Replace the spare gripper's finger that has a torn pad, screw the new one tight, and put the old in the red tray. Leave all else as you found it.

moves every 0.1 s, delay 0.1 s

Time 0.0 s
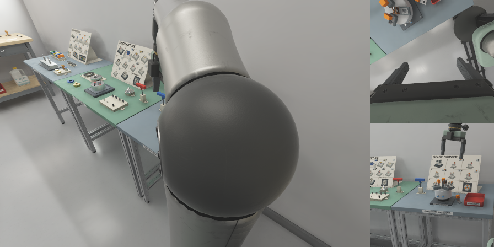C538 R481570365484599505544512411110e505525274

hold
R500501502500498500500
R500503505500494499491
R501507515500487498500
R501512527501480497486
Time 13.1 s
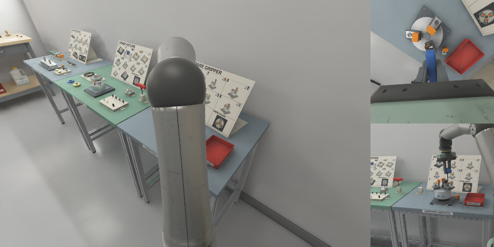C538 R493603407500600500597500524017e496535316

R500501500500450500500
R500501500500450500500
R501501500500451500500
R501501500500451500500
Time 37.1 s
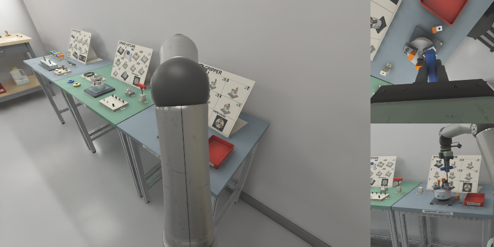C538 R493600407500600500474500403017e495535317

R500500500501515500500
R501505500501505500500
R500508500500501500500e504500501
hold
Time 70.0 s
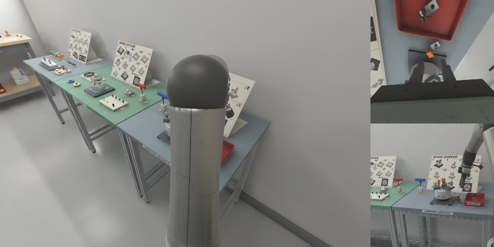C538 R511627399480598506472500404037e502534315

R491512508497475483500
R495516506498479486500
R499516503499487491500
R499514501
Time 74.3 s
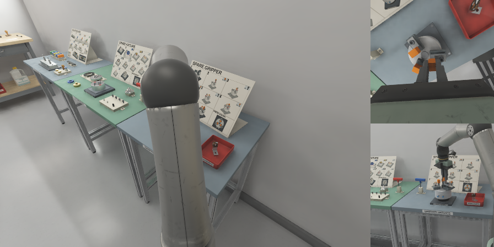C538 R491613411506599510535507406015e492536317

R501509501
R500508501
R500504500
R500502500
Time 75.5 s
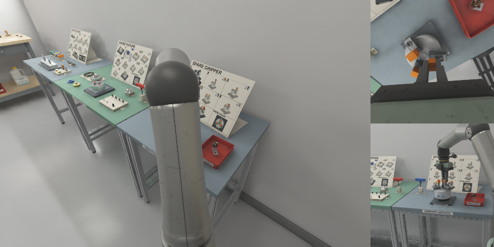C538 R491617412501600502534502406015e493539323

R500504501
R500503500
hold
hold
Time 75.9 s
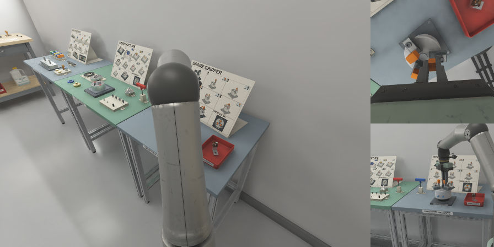C538 R491618412500600500534500406015e493540324

R500501500500500500515
hold
hold
hold
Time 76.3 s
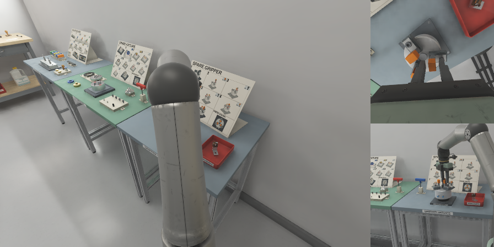C538 R491619412500600500534500406030e493540324

R500498500
R500494500
R500488500
R500482500
R500480500
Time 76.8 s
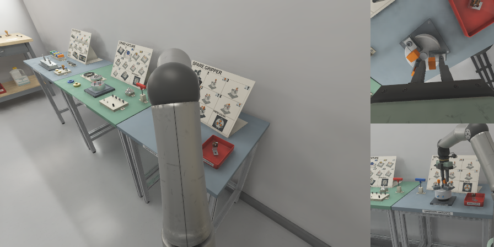C538 R491615412500600500534500406030e493539323

R500481500
R500485500
R500489500
R500494500
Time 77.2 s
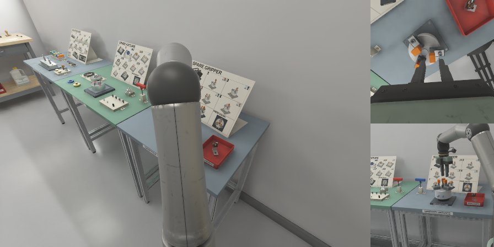C538 R491607412500600500534500406030e493539322

hold
hold
hold
R499500505500497500500
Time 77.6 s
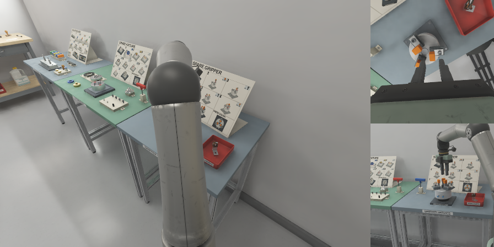C538 R491606412500600500534500406030e493539322

R498501512500493500500
R496503522500487499500
R494503531501479497505
R494504538503472495500
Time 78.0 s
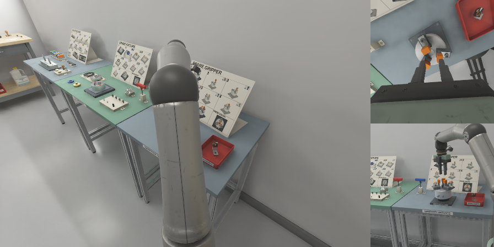C538 R490607422502600500553499415035e493545331

R495505540506468494504
R496505538508467494500
R496505535510467494503
R496505533512467494500
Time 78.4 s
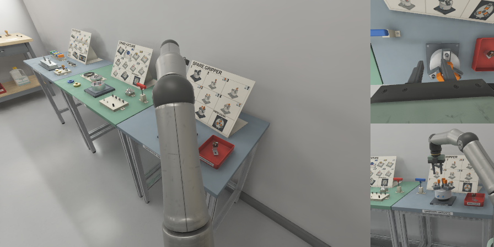C538 R488609438508599514588500452042e492553340

R495506532514467495503
R495506530516468497500
R494505529517469499500e518494496
R492504527518469501500
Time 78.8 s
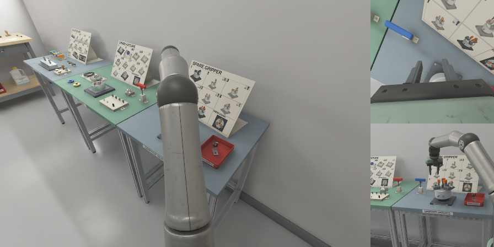C538 R485612452500592538600500500045e496552340

R491506526518469503500
R489506524518469505500
R487507522518470507500
R485508520518471510500
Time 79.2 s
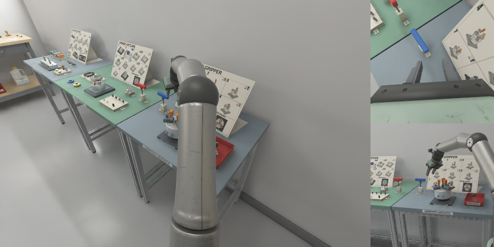C538 R480615463471579555589500546045e510555342

R483508519517472512500
R484508516514476512500
R484508513511481510500
R487507510506489506500
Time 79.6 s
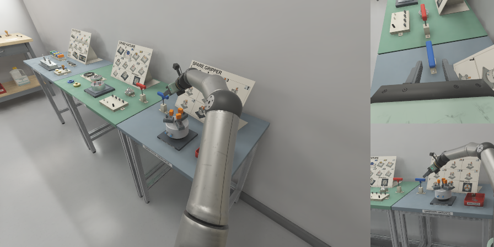C538 R474618470443562554569500573045e524566349

R491507507502497503500
R494503503
hold
hold
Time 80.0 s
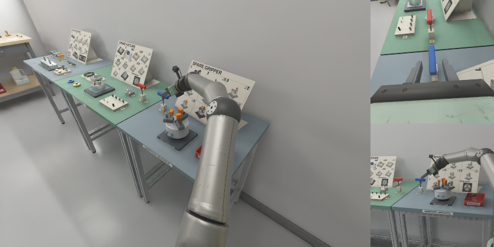C538 R471620472437557553564500577045e526574354

hold
R498503502501500501500
R495506504
R490510508501500502500
R486512511502501502500
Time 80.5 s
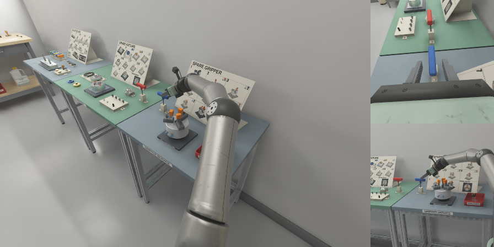C538 R469622474437556553564500577045e525577356

R487514512
R488511509
R491508507
R494505505
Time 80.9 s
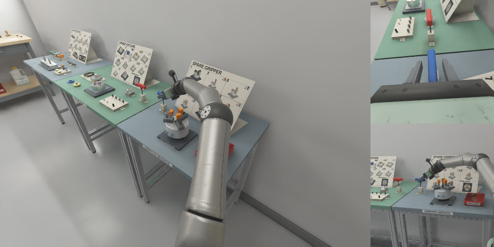C538 R464627478436554555565500576045e521583359

hold
hold
R501500500500500500460
R500500500500500500460
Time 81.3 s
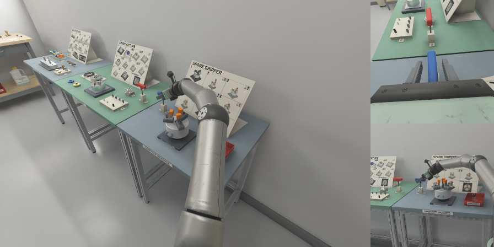C538 R462628479436554555565500576045e520584360

R500500500500500500464
hold
hold
hold
R500494500
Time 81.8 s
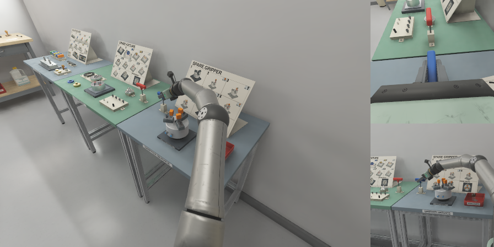C538 R463628479436554555565500576017e520584360

R500487500
R500476500
R500467499
R503461494497502497500
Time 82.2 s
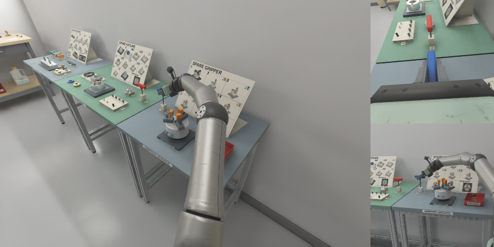C538 R463618479436554555565500576017e518580359

R506460487494503494500
R510466477492504491500
R514474468490505489500
R518477462488505488500
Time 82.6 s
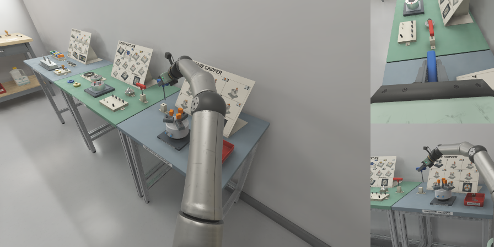C538 R466605472445566552569500572017e515570353

R519479458488505488500
R520480455489505490500
R520480453492505493500
R520482453495505496500
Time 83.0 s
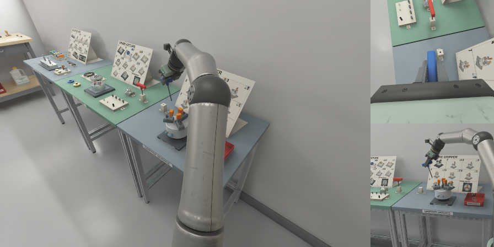C538 R475594450462581544575500566017e513548335

R519483452499505499500
R519484453503505503500
R518486453507505506500
R516489456510505508500
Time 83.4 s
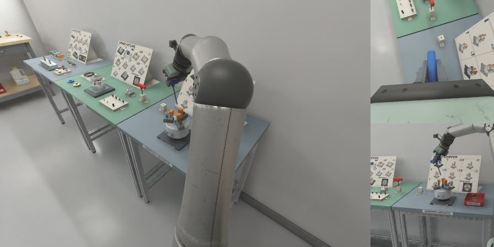C538 R484587429463578551581500559017e514533309

R515492460512505509500
R513498466513505509500
R511506471513505508500
R508518482508504505500
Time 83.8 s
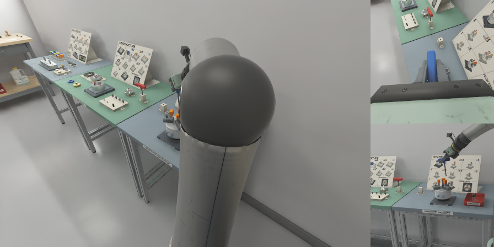C538 R490586413459561568585500552017e506526286

R505526493503503503500
R502524499501501501500
R500515499
R499507500
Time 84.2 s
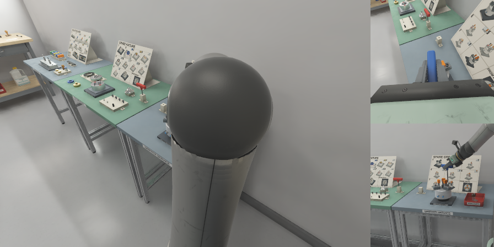C538 R491596411459558571586500550017e506526287

hold
hold
hold
R500503500
R500506500
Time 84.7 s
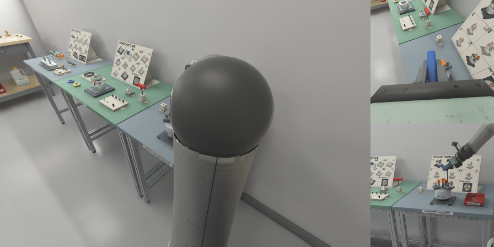C538 R491597411459558571586500550017e507526287

R500506500
R500505499
R500504499
hold
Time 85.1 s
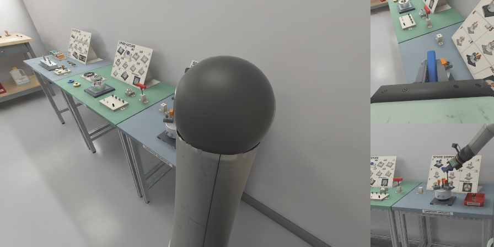C538 R491599411459557571586500550017e508526288

hold
R500500500
hold
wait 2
R500500500498500500500
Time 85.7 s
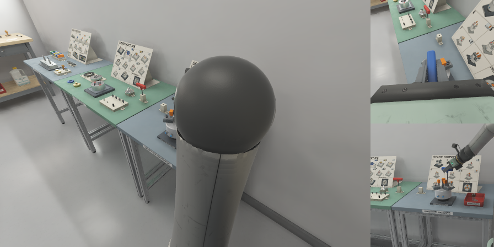C538 R491599411459558571586500550017e508526288

R500501499496500498500
R500501498493500496500
R501502496489500494500
R503503494485500492500
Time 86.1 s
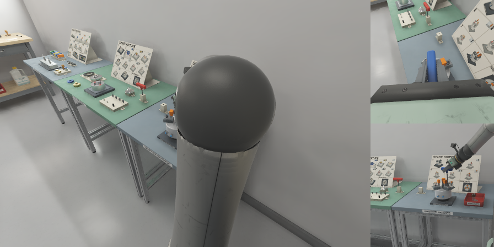C538 R490599411461563567586499551018e508527289

R504503492482500491509
R504503493481500490500
R502502495482500490500
R502502497484500490500e508505519
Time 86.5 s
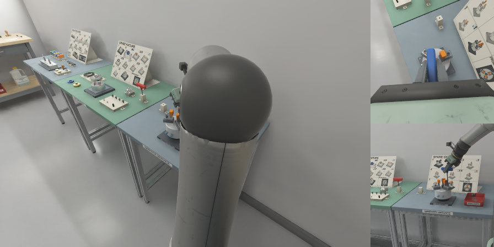C538 R491600409471582549586500551018e509528295

R502502496484500491500
R503502496484501491500
R501502497484500491500
R502501497484500491500
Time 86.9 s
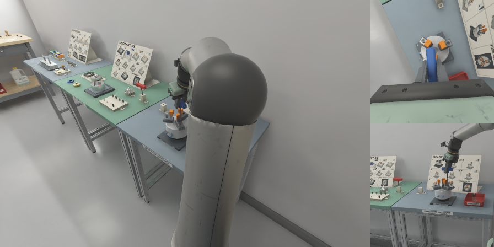C538 R492601408484595528586500550018e512531305

R502501496484500491500
R501500496486500492500
R501500498489500493500
R501500498492500495500
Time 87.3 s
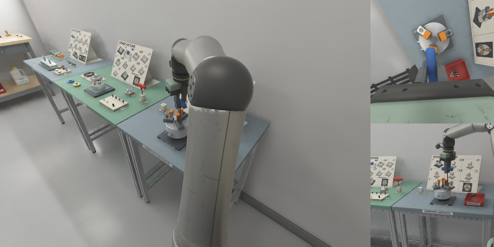C538 R493601407496600506587500550018e511535315

R500501499495500497500
R500500499
R500500500499500500500
hold
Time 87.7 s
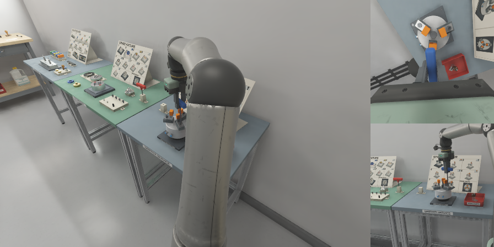C538 R493601406500600500587499550018e511536318

R500500500500500500490
R500500499500500500500
hold
hold
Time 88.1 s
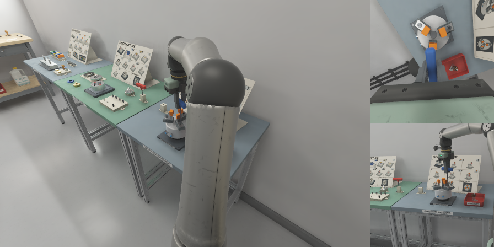C538 R493601406500600500587500550017e511536318

hold
hold
R500500500499522500500
R500500500499544500500
R499501500500551500500
